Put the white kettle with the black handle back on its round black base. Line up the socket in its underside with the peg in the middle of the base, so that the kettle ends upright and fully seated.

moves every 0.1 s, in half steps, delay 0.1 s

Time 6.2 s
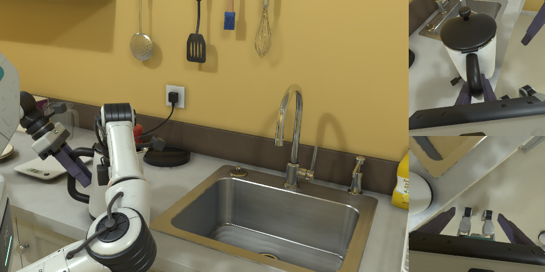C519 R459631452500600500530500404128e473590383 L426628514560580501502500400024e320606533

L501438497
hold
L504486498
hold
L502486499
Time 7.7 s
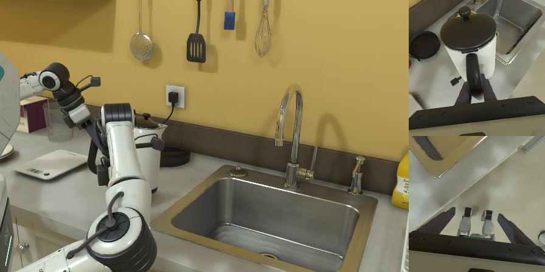C519 R459631452500600500530500404128e473590383 L437617536545588515540495408024e338587538

L534480566504464498500
L534480566505464498500
L534480566507466497500
L534478568507466497500
L533480569509464496500
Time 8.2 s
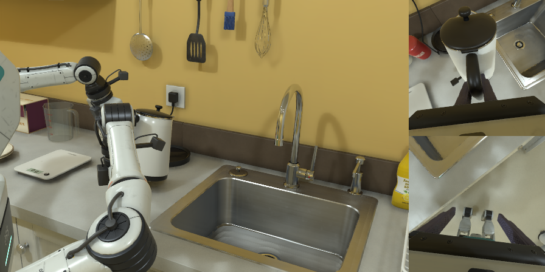C519 R459631452500600500530500404128e473590383 L447616555531591529569499428024e352570532

L532480567511464495500
L534480566513464494500e560484491
L534480568515464495500e564500500
L533482571517464495500e564510507
L533482569517466495500e564516507
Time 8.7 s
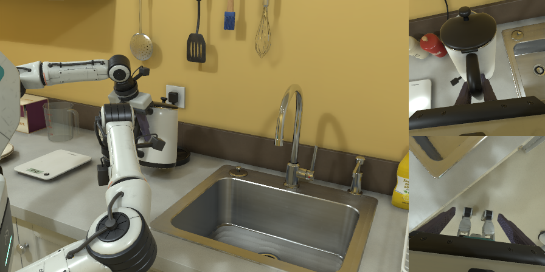C519 R459631452500600500530500404128e473590383 L457616576515589543591504460024e376566531

L533482569519466494500e567520503
L533484569521466493500e570524500
L533484569521466493500e574530498
L532486567521468493500e578536494
L529492561524472494500
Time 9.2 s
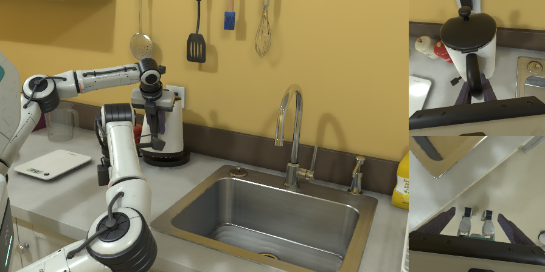C519 R459631452500600500530500404128e473590383 L467617595501584554600503493024e400575531

L524498555522476495500
L516504537518484496500
L507512516514492498500
L500506504
hold
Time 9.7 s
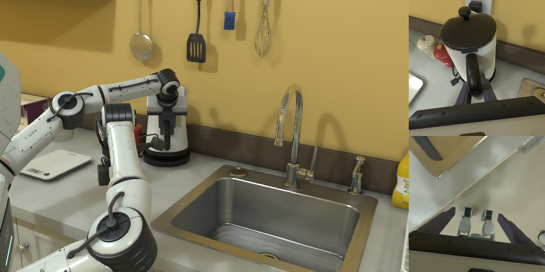C519 R459631452500600500530500404128e473590383 L472623605495580560600500509024e410582529

L497484499
L499484498512500501500
hold
L500484500512500501500
hold
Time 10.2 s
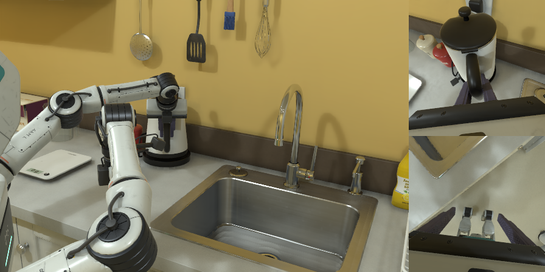C519 R459631452500600500530500404128e473590383 L471624605495579561600500509024e408581529

L502484499512500501500
L502490499512500501500
L501498502513500501500
L500502500
L500502500
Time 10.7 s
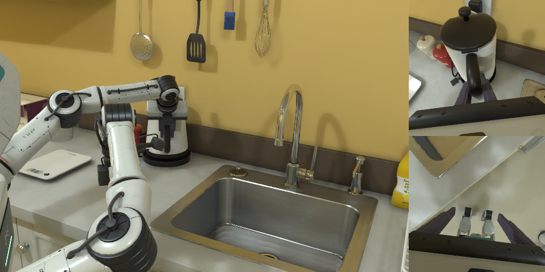C519 R459631452500600500530500404128e473590383 L471625606494577564600500509024e408581530

L500500500
L500496500
L499494498507500501500
L499496498502500499500
L499498498
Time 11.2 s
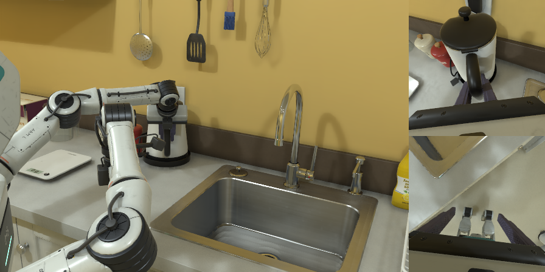C519 R459631452500600500530500404128e473590383 L471628606494577564600500508024e407582531

hold
hold
L499504498496500500521
L500502496497500499536
L500502496
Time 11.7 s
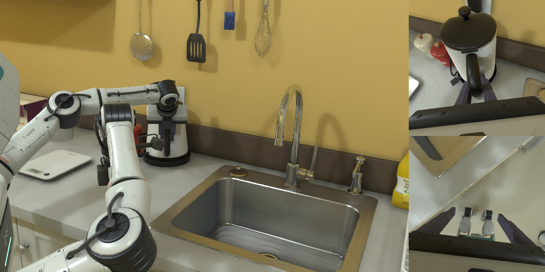C519 R459631452500600500530500404128e473590383 L471628605494578562600500508024e408582531

hold
hold
L500498496500500500510
L502480475
L504460450
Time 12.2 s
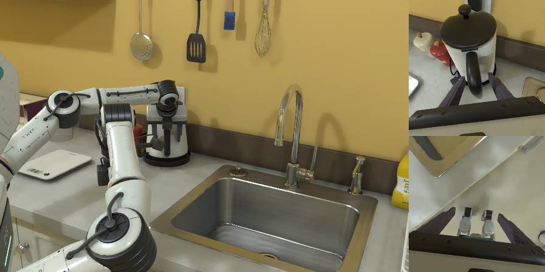C519 R459631452500600500530500404128e473590383 L472628604495578563600500508070e407582531

L506446430e490472487
L506440421e493476488
L506438419e499474483
L508438418e503482483
L507442422e511498491
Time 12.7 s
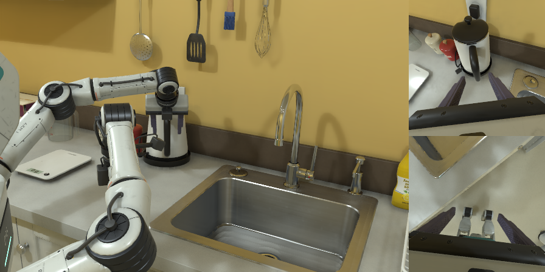C519 R459631452500600500530500404128e473590383 L473614586495577563600500508070e404574527

L504452435e519512498
L502474464e515512500
L500494489e509504500
hold
hold
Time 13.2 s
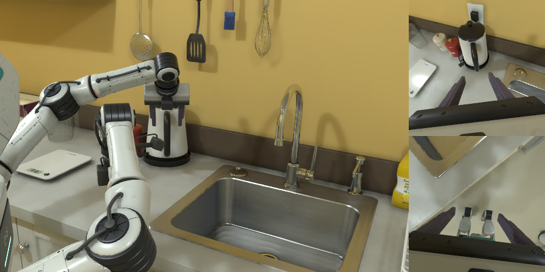C519 R459631452500600500530500405128e473590383 L474603572495578563600500508070e406575526

hold
hold
hold
hold
hold
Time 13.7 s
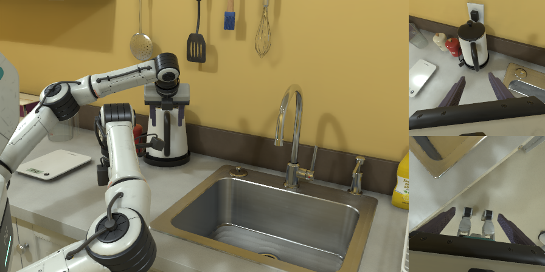C519 R459631452500600500530500404128e473590383 L474603572495578563600500508070e406575526

hold
hold
hold
hold
hold
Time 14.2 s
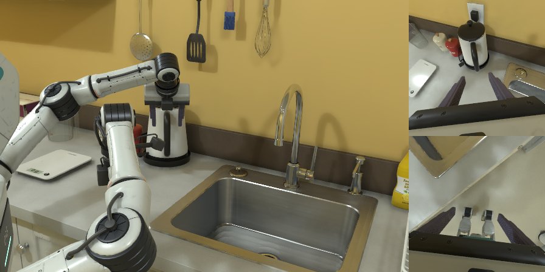C519 R459631452500600500530500404128e473590383 L474603572495578563600500508070e407575526

done
